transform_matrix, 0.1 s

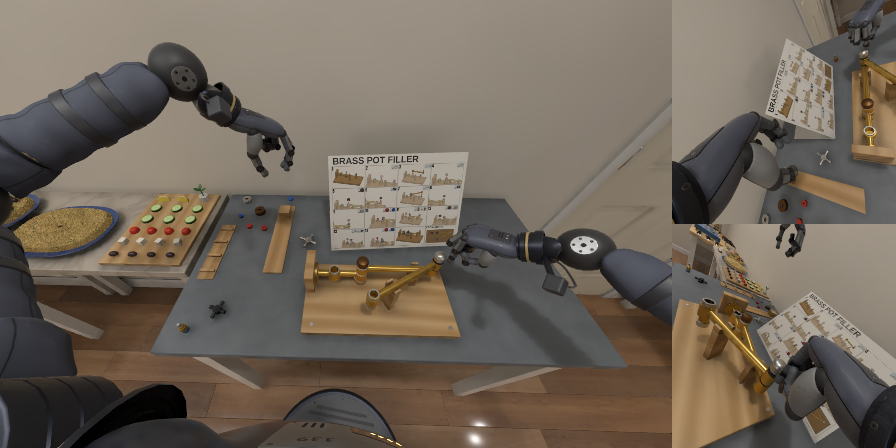R 480 -220 147, 9 33 -94, 48 81 33, 0, tips 21 44 80, 18 45 123, 6 43 74, -10 40 66, -22 39 60. L 539 219 323, 0 0 -100, -71 71 0, 34, tips 15 -22 124, 24 -71 125, 6 -71 126, -10 -41 65, -21 -39 59. Base. Camera 127 11 610, 67 11 -73, 16 -99 0
right matrix: -0.870 0.485 0.090 0.480 0.486 0.809 0.332 -0.220 0.088 0.332 -0.939 0.147; gripper: 0.000; thumb: 0.021 0.044 0.080; index: 0.018 0.045 0.123; middle: 0.006 0.043 0.074; ring: -0.010 0.040 0.066; little: -0.022 0.039 0.060
left matrix: -0.708 -0.706 0.002 0.539 -0.706 0.708 -0.004 0.219 0.002 -0.004 -1.000 0.323; gripper: 0.034; thumb: 0.015 -0.022 0.124; index: 0.024 -0.071 0.125; middle: 0.006 -0.071 0.126; ring: -0.010 -0.041 0.065; little: -0.021 -0.039 0.059
base: 0.000 0.000 0.000

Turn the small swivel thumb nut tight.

right matrix: -0.870 0.485 0.088 0.477 0.484 0.810 0.330 -0.205 0.089 0.330 -0.940 0.147; index: 0.017 0.047 0.125
left matrix: -0.708 -0.706 0.000 0.541 -0.706 0.708 -0.005 0.221 0.003 -0.004 -1.000 0.322; middle: 0.006 -0.072 0.126
